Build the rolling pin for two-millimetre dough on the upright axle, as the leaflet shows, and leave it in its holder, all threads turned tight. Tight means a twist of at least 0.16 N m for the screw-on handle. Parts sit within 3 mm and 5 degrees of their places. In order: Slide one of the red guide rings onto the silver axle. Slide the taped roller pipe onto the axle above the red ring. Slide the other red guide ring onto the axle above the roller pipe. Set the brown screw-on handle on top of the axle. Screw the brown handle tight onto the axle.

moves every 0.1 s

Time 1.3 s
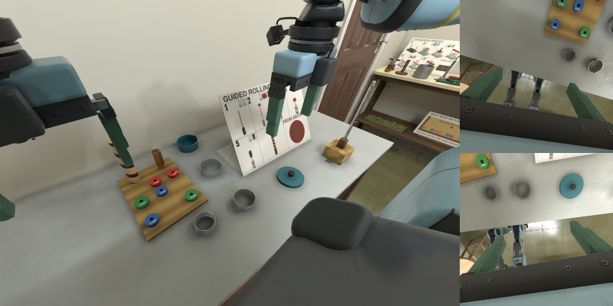C539 R530551329500600500574500567110e605505312 L452547286500600501575500566110e409509225 E459540

hold
R500497500 L500497500e499503503
R500490500e501489497 L501490500e497507507
R500482499e501480495 L501482499e498504509
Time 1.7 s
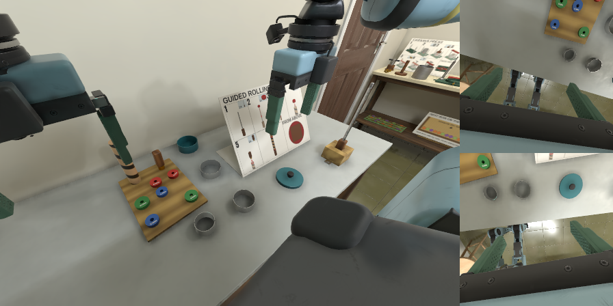C539 R530551330499600500574501567110e605506312 L452546287500600501575499566110e408513227 E459540

R501476499501500500500e500475494 L501476499501500501500e500499508
R501473500e500474494 L500473500e502494507
R500477500e500475495 L500477500e503491505
R500480500e500476496 L500480500e503489503
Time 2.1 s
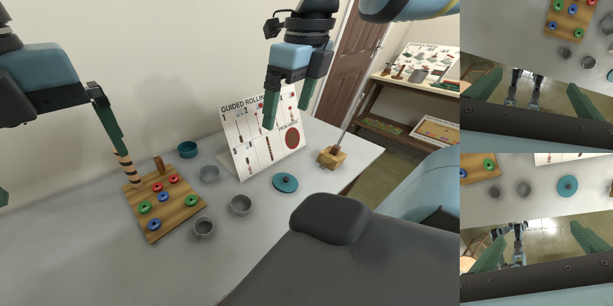C539 R528549331499600501574500567110e603503311 L450544288499600502575499566110e407519232 E459540

R500481500e500477497 L500481500e503488502
R500481500e500477497 L500480500e503488502
R500483500e500477497 L500483500e503490502
R499489501499500500500e499478499 L500490501499500499500e502493502
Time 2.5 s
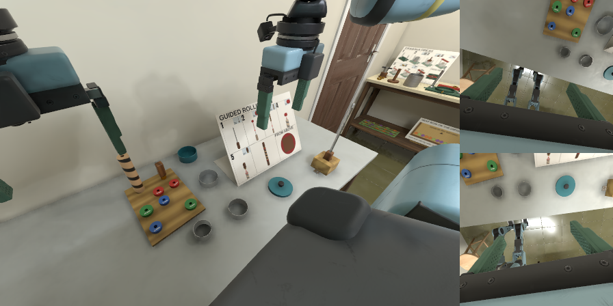C539 R526551334499600501574500567110e600503313 L448546291499600502575499566110e405525235 E459540

Re499487501 L499499501e500501502
R499501501
hold
hold
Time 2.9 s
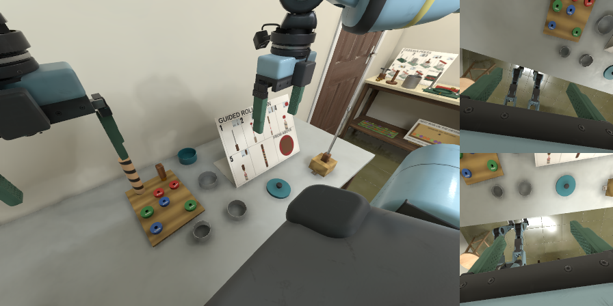C539 R525554335500600500574501567110e599503314 L447549292500600501575499566110e405528237 E459540

hold
hold
B500498498
B501495494
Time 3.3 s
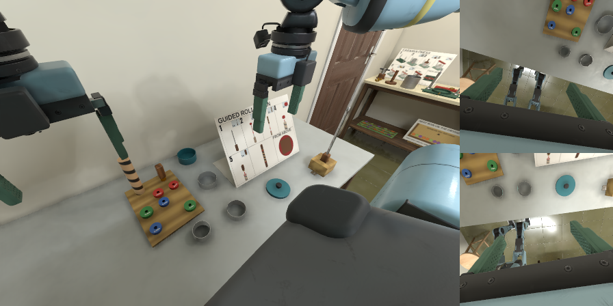C539 R525553335500600500574500567110e599503314 L447549292500600501575499566110e405528236 E459540

B502492490
B502488487
B502485483
B502482480
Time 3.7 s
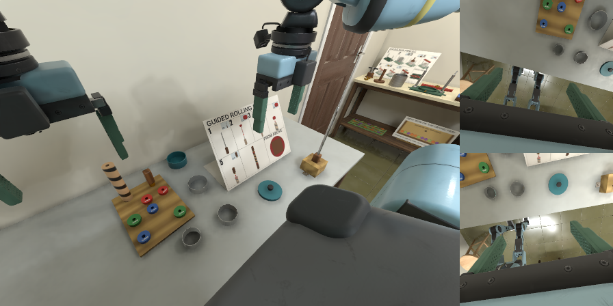C539 R525553335500600500574500567110e598503314 L447549292500600501575499566110e404528235 E459540

B503479476
B503476473
B504474470
B504471468
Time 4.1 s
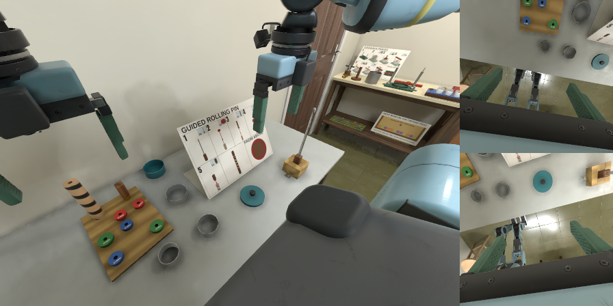C539 R525553335499600500574500567110e599503314 L447549292500600501575499566110e405527237 E459540

B504469465
B504467463
B504466461
B504464460
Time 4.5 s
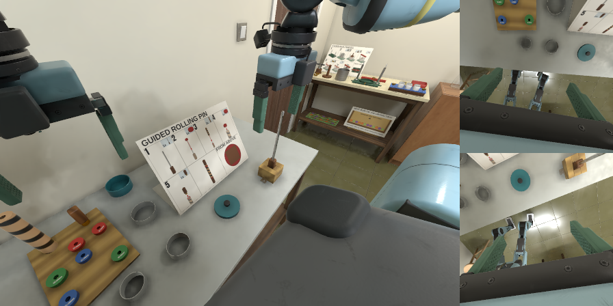C539 R525553335499600500574501567110e596503313 L447549292500600501575499566110e403527233 E459540

R500500500 B505463458
B505462457
B505462456
L500500500 B505461456
